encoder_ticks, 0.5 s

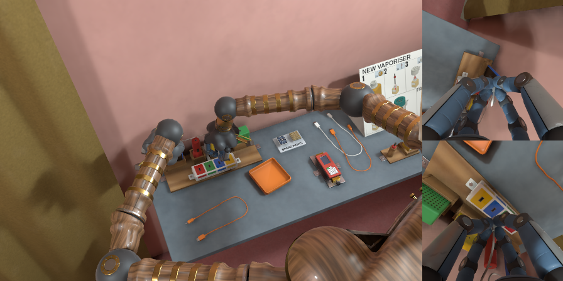R joints 11 70 -89 70 67 -77 -19, 781 79 115, 13 8 -99, 17 98 10, 3, tips 0 -11 178, 16 -1 178, 1 12 179, -14 -1 179. L joints 55 77 -91 103 55 -76 -69, 800 303 249, 44 4 -90, 44 86 25, 7, tips 0 14 177, 8 0 177, 1 -13 177, -14 1 177. Torso joints 506. Base. Camera -44 514 1425, 54 -27 -80, -51 -86 -6
2173,2846,1037,2849,2805,1175,1832,3,0,-11,178,16,-1,178,1,12,179,-14,-1,179,2671,2923,1012,3225,2677,1178,1260,7,0,14,177,8,0,177,1,-13,177,-14,1,177,506,0,0,2048

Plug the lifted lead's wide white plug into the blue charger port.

2167,2824,1034,2826,2789,1192,1834,0,0,3,169,-6,0,165,0,-11,164,10,0,164,2671,2923,1012,3225,2677,1178,1260,0,0,-5,166,-20,0,156,0,15,158,15,0,158,506,0,0,2048
